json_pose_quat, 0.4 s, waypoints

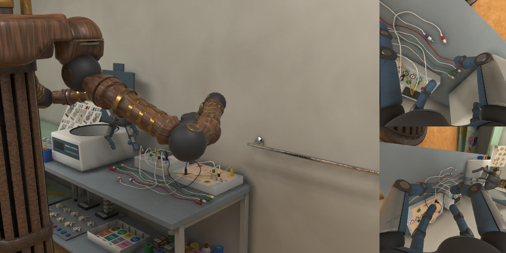R 517 -251 272, 0 71 -71, 71 49 50, 69, tips 0 -49 179, 38 0 179, 0 39 179, -38 0 179. L 575 208 170, 1 0 -100, -98 20 -1, 68, tips 0 50 179, 144 0 160, 0 -38 169, -146 0 157. Base. Camera -650 -1413 755, 71 66 -24, 68 -73 -1
{"right": {"position": [0.517, -0.251, 0.272], "rotation": [0.147, -0.358, -0.851, -0.355], "gripper": 0.069, "thumb": [0.000, -0.049, 0.179], "index": [0.038, 0.000, 0.179], "middle": [0.000, 0.039, 0.179], "ring": [-0.038, 0.000, 0.179]}, "left": {"position": [0.575, 0.208, 0.170], "rotation": [0.003, -0.633, 0.774, -0.002], "gripper": 0.068, "thumb": [0.000, 0.050, 0.179], "index": [0.144, 0.000, 0.160], "middle": [0.000, -0.038, 0.169], "ring": [-0.146, 0.000, 0.157]}, "base": [0.000, 0.000, 0.000]}

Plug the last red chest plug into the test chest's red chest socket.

{"right": {"position": [0.517, -0.252, 0.271], "rotation": [0.151, -0.362, -0.849, -0.354], "gripper": 0.045, "thumb": [0.000, -0.036, 0.177], "index": [0.024, 0.000, 0.175], "middle": [0.000, 0.024, 0.175], "ring": [-0.024, 0.000, 0.175]}, "left": {"position": [0.538, 0.200, 0.152], "rotation": [0.000, -0.541, 0.841, -0.002], "gripper": 0.034, "thumb": [0.000, 0.031, 0.163], "index": [0.146, 0.000, 0.157], "middle": [0.000, -0.020, 0.163]}}
